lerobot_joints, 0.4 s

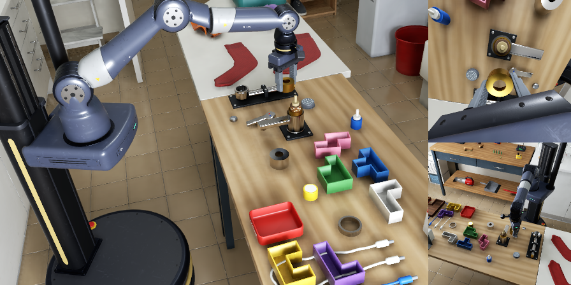R joints -21 66 32 0 82 -120, 667 235 945, 0 -1 -100, -63 -78 0, 50. Torso joints 519. Camera 778 -1106 1750, -22 77 -60, 98 19 -10
{"j1.pos": -21.2, "j2.pos": 66.2, "j3.pos": 32.2, "j4.pos": -0.3, "j5.pos": 81.5, "j6.pos": -119.9, "grip.pos": 46, "t1.pos": 519.1}

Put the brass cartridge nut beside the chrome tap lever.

{"j1.pos": -23.7, "j2.pos": 67.8, "j3.pos": 35.0, "j4.pos": -0.1, "j5.pos": 77.1, "j6.pos": -100.5, "grip.pos": 37, "t1.pos": 519.1}
